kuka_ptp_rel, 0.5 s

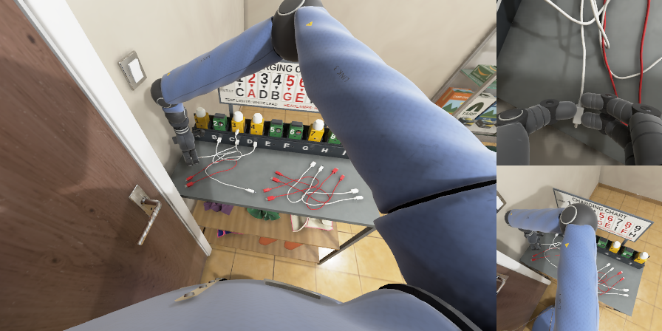R joints 100 -11 -118 81 -61 13 -17, 699 287 35, 0 0 -100, -93 -35 0, 5, tips 0 -15 157, 15 11 159, -15 13 160. Torso joints 706. Base. Camera 134 3 715, 62 2 -79, 3 -100 0

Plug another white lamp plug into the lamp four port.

PTP_REL {A1 0.27, A2 11.08, A3 6.76, A4 13.05, A5 -6.56, A6 -5.31, A7 37.09}
GRIP(0.0)
SET_index({index_x 0.0, index_y -2.1, index_z -0.5})
SET_middle({middle_x 0.0, middle_y -1.2, middle_z -0.2})
